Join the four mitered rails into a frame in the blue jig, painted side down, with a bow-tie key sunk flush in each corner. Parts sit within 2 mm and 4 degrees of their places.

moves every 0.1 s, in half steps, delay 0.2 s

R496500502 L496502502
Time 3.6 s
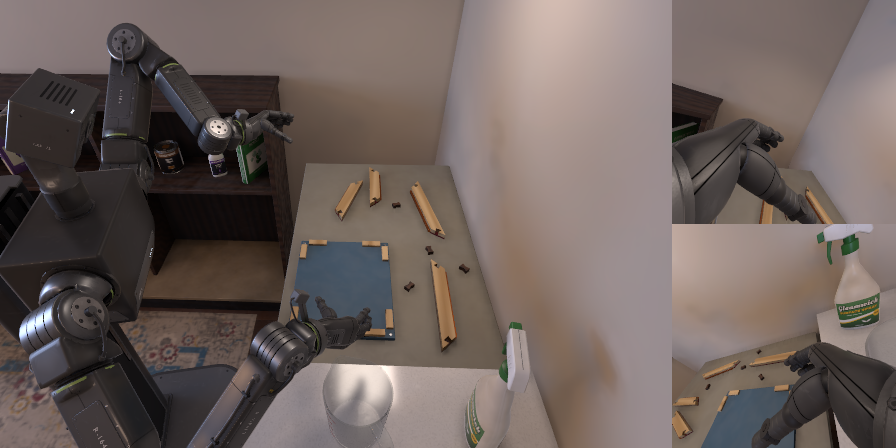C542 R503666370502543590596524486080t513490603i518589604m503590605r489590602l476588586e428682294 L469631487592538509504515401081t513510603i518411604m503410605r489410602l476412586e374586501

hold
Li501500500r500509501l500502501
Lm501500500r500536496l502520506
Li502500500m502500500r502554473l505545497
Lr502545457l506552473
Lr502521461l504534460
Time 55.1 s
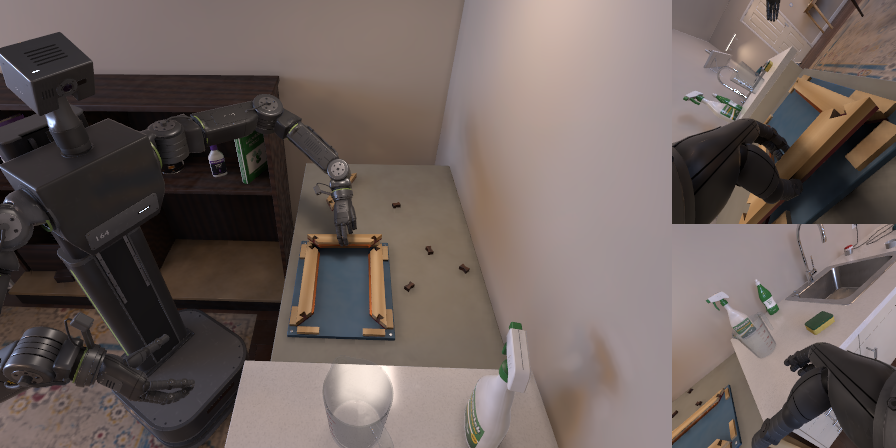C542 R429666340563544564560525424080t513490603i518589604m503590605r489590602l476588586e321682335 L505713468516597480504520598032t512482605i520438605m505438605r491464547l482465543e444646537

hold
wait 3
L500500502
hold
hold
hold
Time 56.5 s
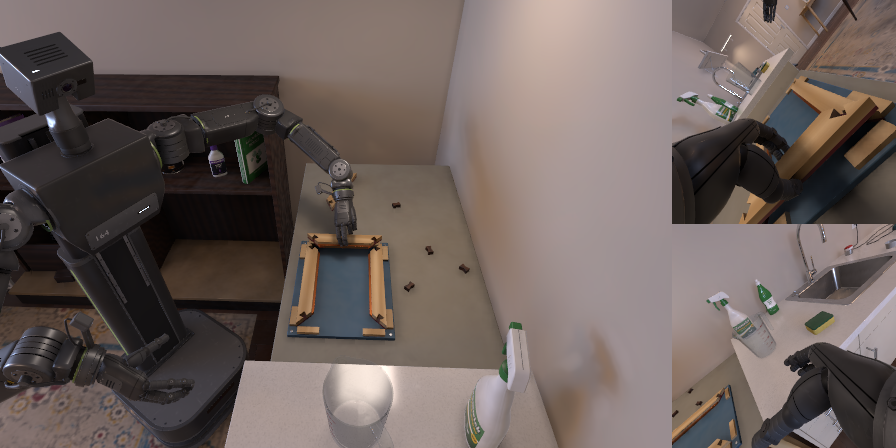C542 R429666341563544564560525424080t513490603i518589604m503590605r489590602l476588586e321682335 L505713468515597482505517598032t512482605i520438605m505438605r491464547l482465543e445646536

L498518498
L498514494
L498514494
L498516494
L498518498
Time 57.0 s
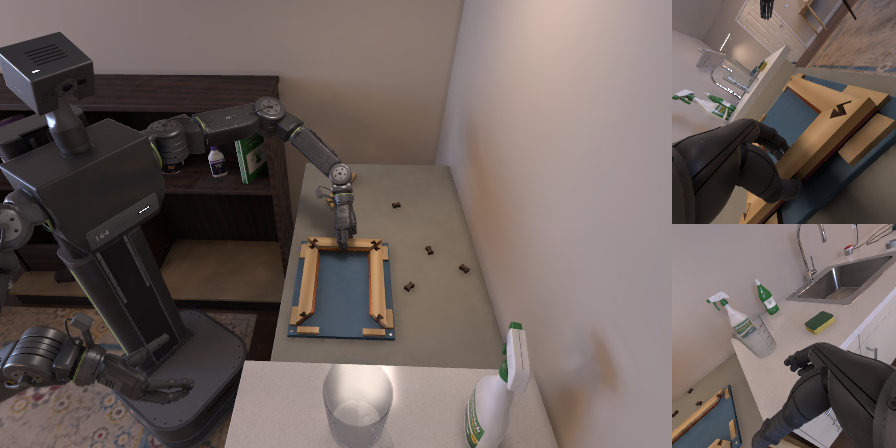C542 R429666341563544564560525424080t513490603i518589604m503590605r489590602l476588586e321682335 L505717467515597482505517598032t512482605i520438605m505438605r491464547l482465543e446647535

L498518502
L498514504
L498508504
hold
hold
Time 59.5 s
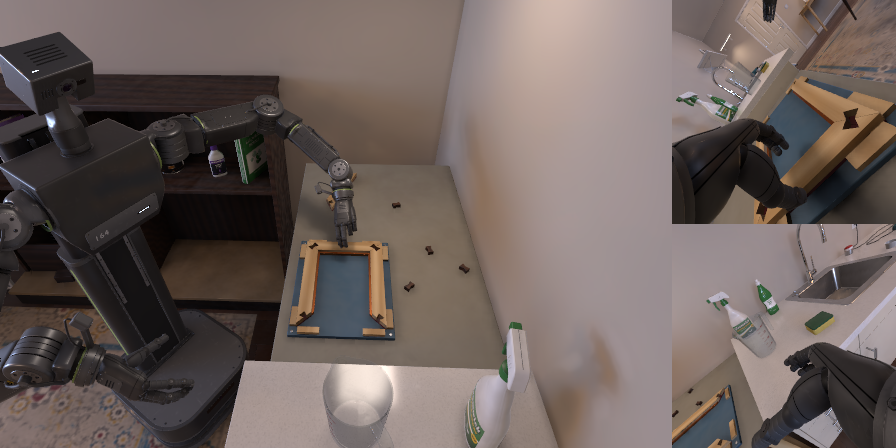C542 R429666341563544564560525424080t513490603i518589604m503590605r489590602l476588586e321682335 L505712468515597482505517598051t512492605i520429605m505429605r491466554l482467549e445646536

L498500500r500500501
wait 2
R498494500e504490498 L498492500e502486498
R498480500e504476498 L498478500e502472498
R498462500e506460498 L498460500e502456498
R496446500e506448496 L498446500e500448500
R496438500e508442496 L498440500e500444502
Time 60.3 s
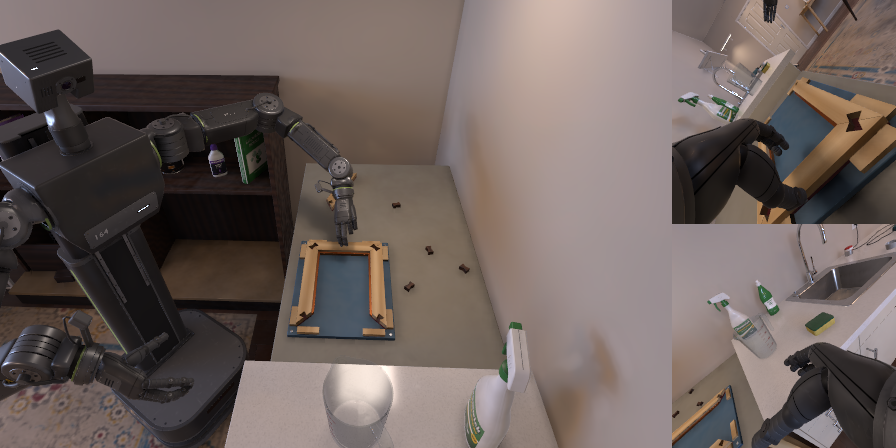C542 R429664341563544564560525424080t513490603i518589604m503590605r489590602l476588586e322680335 L505710468515597482505517598051t512492605i520429605m505429605r491466556l482467550e445645536

R496438500e508440496 L498440500e500444500
R498444502e506442498 L498444500e500444500
R498448502e504442498 L498446500e500444498
R498448502e504444498 L498448500e500444498
R496448500e504444498 L498448500e502444498
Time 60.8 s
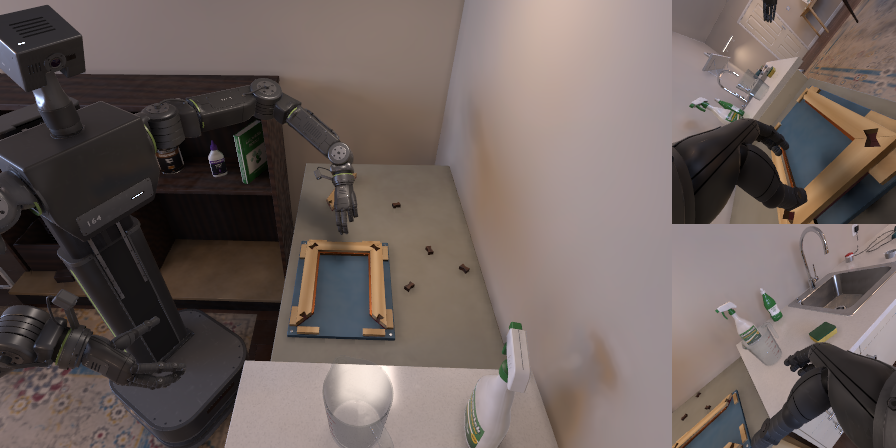C542 R429651341563544564560525424080t513490603i518589604m503590605r489590602l476588586e322669334 L505697468515597482505517598051t512492605i520429605m505429605r491466556l482467550e445634536

R496450500e504446498 L498450500e502446498
R496452500e504448498 L498450500e502448498
R498460500e502452500 L498458500e502452498
R498474500e500462502 L498472500e502460496
hold
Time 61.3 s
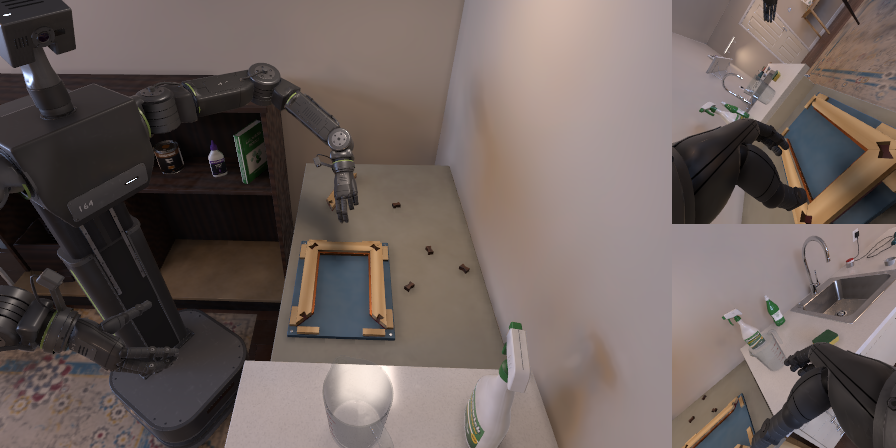C542 R429640341563544564560525424080t513490603i518589604m503590605r489590602l476588586e322658334 L505687468515597482505517598051t512492605i520429605m505429605r491466556l482467550e445622536

hold
hold
hold
L498498504500498500500
L495490522502486500500
L495480542506474498500
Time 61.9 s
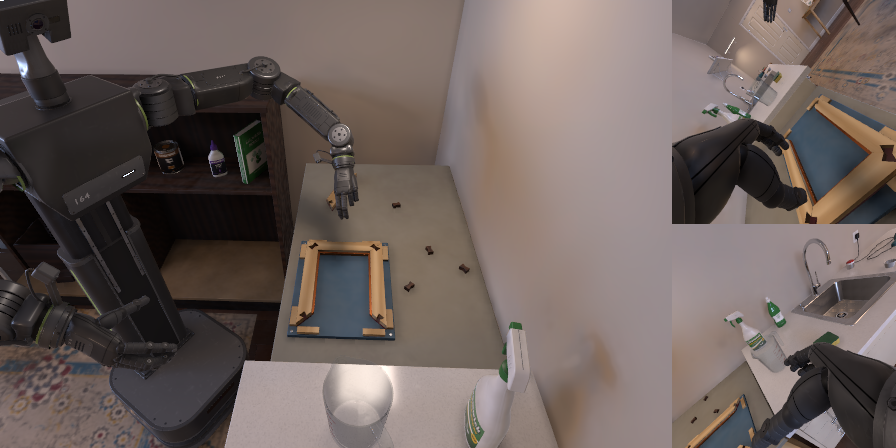C542 R429638341563544564560525424080t513490603i518589604m503590605r489590602l476588586e321654335 L505684467515597482505517598051t512492605i520429605m505429605r491466556l482467550e445618536

L492480564508464496500
L492486578508460492500
L494496590508458490500
L494506596508458488500
L494516600506458488500
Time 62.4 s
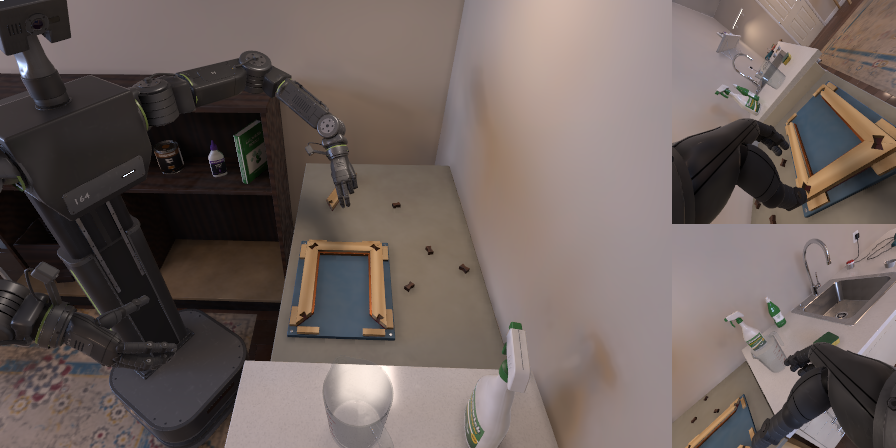C542 R429638341563544564560525424080t513490603i518589604m503590605r489590602l476588586e321653335 L504681479520597490485513598051t512492605i520429605m505429605r491466556l482467550e438616544

L493524604506458488500
L493530608502458490500
L493536612500456492500
L493542616498456496500
L495546616498456498500e460502519
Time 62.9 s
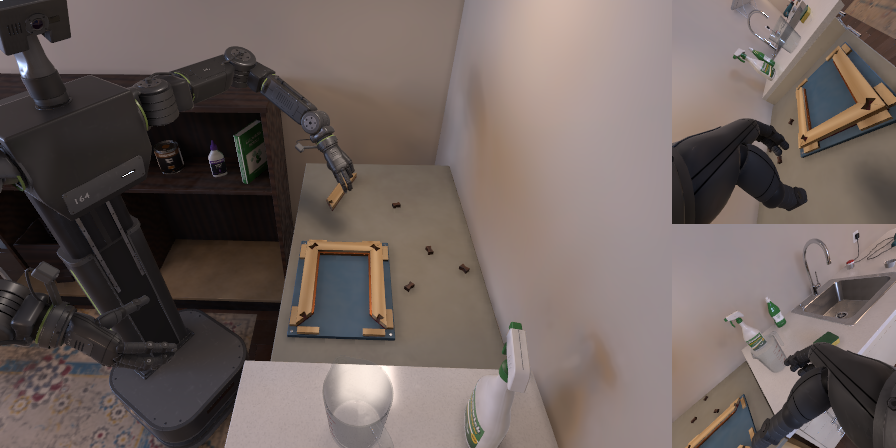C542 R429638341563544564560525424080t513490603i518589604m503590605r489590602l476588586e322654335 L504685501529596502456512589051t512492605i520429605m505429605r491466556l482467550e425616554

L495552612498456502500
L495556608498456504500
L495564604498456504500
L498564598500458502500
Re504496498 L498556578500466500500e532476485
